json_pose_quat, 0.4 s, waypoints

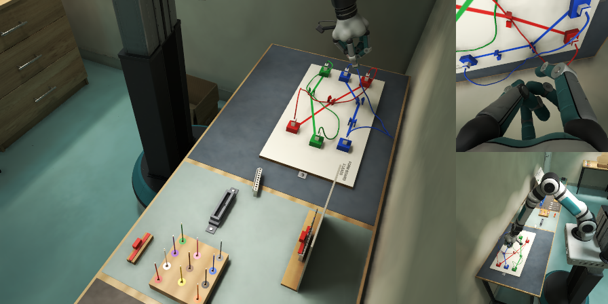R 628 -35 957, 41 -6 -91, 88 26 39, 19, tips 0 29 98, 22 -7 147, 6 -10 116, -5 -11 115, -21 -7 147. Base. Camera 511 -1080 1582, -19 65 -73, 96 28 -1
{"arm": {"position": [0.628, -0.035, 0.957], "rotation": [0.187, 0.598, 0.772, 0.105], "gripper": 0.019, "thumb": [0.000, 0.029, 0.098], "index": [0.022, -0.007, 0.147], "middle": [0.006, -0.010, 0.116], "ring": [-0.005, -0.011, 0.115], "little": [-0.021, -0.007, 0.147]}, "base": [0.000, 0.000, 0.000]}

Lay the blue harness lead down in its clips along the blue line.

{"arm": {"position": [0.646, -0.043, 0.946], "rotation": [0.158, 0.399, 0.894, 0.129], "gripper": 0.024, "thumb": [0.000, 0.028, 0.100], "middle": [-0.009, -0.012, 0.101], "ring": [0.009, -0.014, 0.100], "little": [-0.022, -0.007, 0.147]}}
